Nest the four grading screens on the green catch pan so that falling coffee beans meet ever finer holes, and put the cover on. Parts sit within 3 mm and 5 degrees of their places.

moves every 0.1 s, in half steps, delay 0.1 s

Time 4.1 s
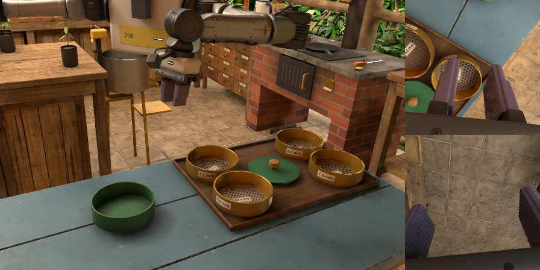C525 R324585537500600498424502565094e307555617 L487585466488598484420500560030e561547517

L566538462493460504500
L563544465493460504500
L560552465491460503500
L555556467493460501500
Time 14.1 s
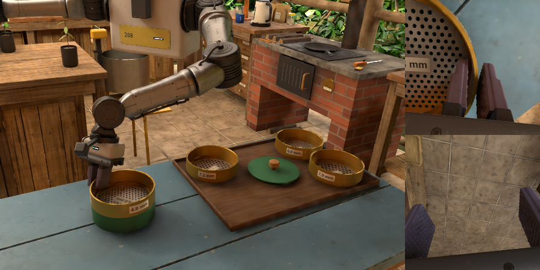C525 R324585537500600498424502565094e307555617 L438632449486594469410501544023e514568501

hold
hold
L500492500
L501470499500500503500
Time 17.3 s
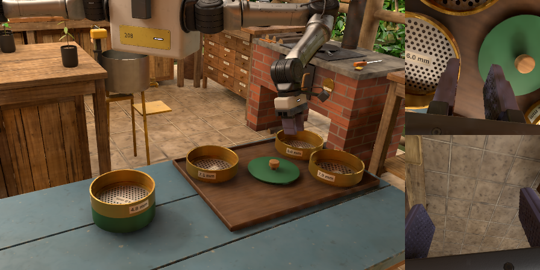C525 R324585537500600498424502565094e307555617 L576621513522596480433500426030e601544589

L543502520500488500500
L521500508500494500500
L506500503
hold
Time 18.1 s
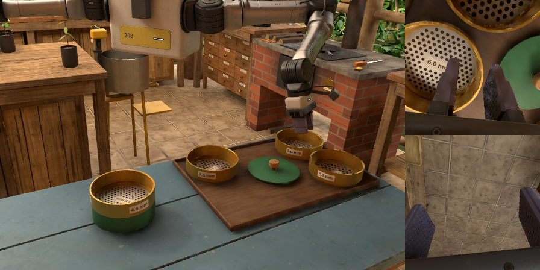C525 R324585537500600498424502565094e307555616 L579623517523596482437501422030e601543591

L452556504
L467564503e498522458
L487562501
L500548500
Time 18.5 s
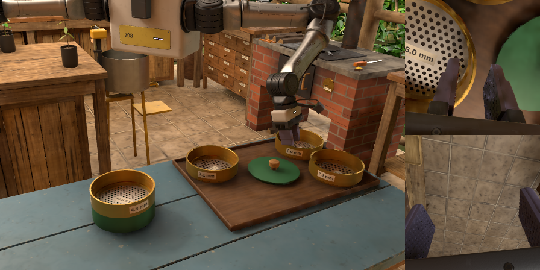C525 R324585537500600498424502565094e307555616 L572635517523596482437501422030e601547582

L501532501500500500470
L500514500
L500506500
hold
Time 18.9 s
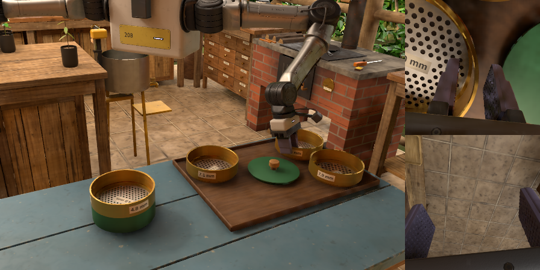C525 R324585537500600498424502565094e307555617 L572640517523596482437501422030e600548579

L500500500
hold
hold
hold
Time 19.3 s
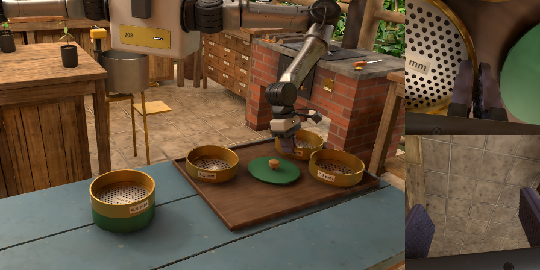C525 R324585537500600498424502565094e307555617 L572640517523596482437500422007e600548579

hold
L500480500
L500458500
L499432499
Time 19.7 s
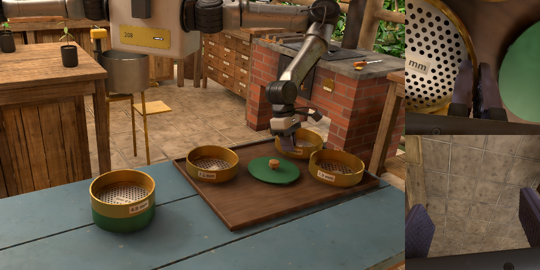C525 R324585537500600498424502565094e307555617 L572636517523596482437500422006e601547582

L493416493500502500500
L470422471500514500500
L446440449501524499500
L425464430501528499500
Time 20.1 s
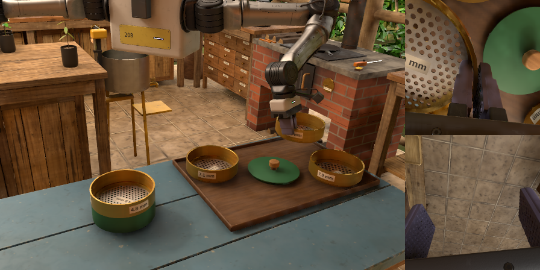C525 R324585537500600498424502565094e307555617 L566621512521596480431500428006e601545582

L419480423500530500500
L417490421500530500500
L417490424500530500500
L416490423500530500500
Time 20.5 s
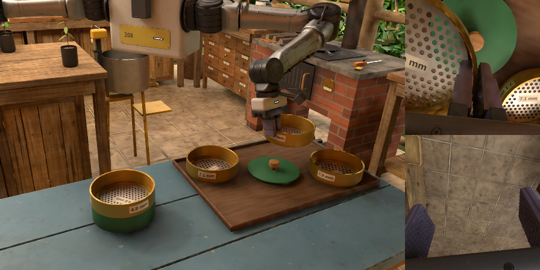C525 R324585537500600498424501565094e307555617 L547618494515596476415500447006e596549563

L416488423500530500500
L416488423499528499500
L417488424500528497500
L417490424501530499500e447510415
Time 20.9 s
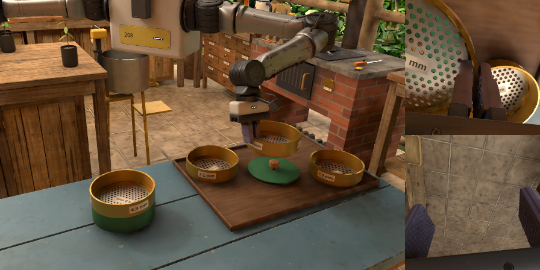C525 R324585537500600498424501565094e307555616 L531616480511596473407500463006e587554544

L416488423500530500500e439508418
L419486423499530499500e440502425
L417490424499528499500
L417490424499528499500
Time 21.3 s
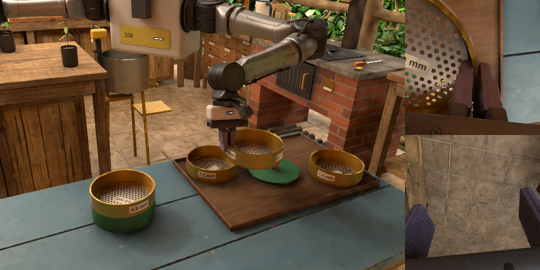C525 R324585537500600498424501565094e307555616 L514614463505596471401500484006e574555527

L416488426500528500500
L417488424500530500500
L417488424499530499500
L417490424499530499500
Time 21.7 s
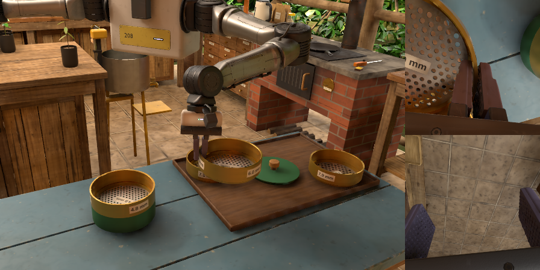C525 R324585537500600498424502565094e307555616 L497612448498596471400500506006e558556514

L417488424499528499500
L420490427499526499500
L425490433499526499500e408496464
L441492446499522499500
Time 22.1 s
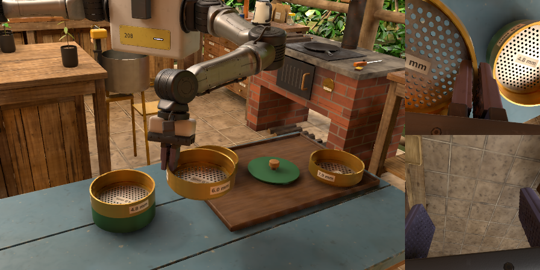C525 R324585537500600498424501565094e307555616 L480610432492596472403500526006e538557505

L459492459499514499500
L479496478499506499500
hold
hold
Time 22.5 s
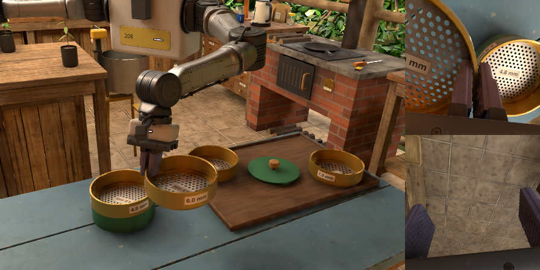C525 R324585537500600498424502565094e307556616 L474609427491596472405500533006e530557502

hold
hold
hold
L501498499
L503498497
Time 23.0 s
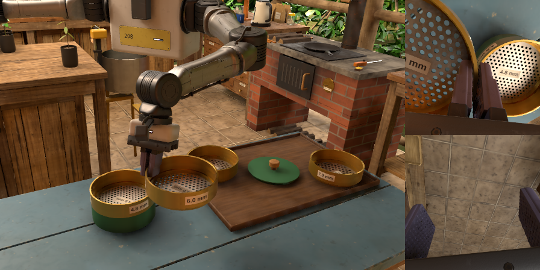C525 R324585537500600498424502565094e307556616 L474609427491596472405500533006e530557502

hold
hold
hold
L478500512499502499500
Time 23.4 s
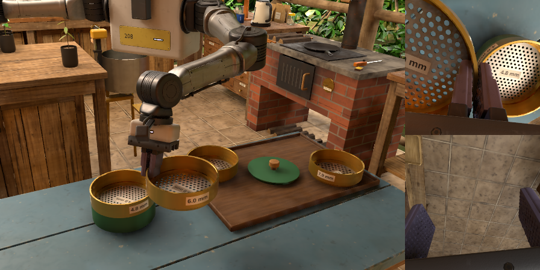C525 R324585537500600498424502565094e307556616 L474609427491596472405500532006e530557502

L455502526499504499500
L430506542499506499500
L415506553500506497500
L406506561500506497500
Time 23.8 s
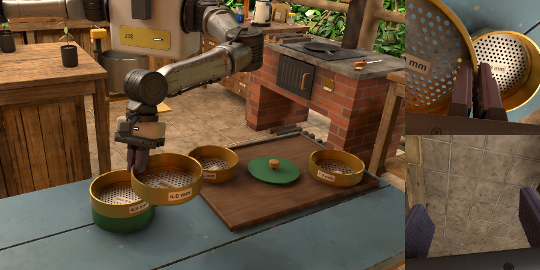C525 R324585537500600498424502565094e307556616 L461611435490596472407501536006e526557502

L407506558499506499500
L412512556500506500500
L421516550500506500500
L444524537
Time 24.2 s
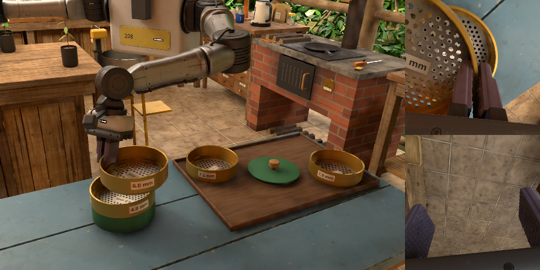C525 R324585537500600498424502565094e307556616 L443613446489596473408501539006e517559500

L468530519499502499500
L488530508
L497526503
L500522500
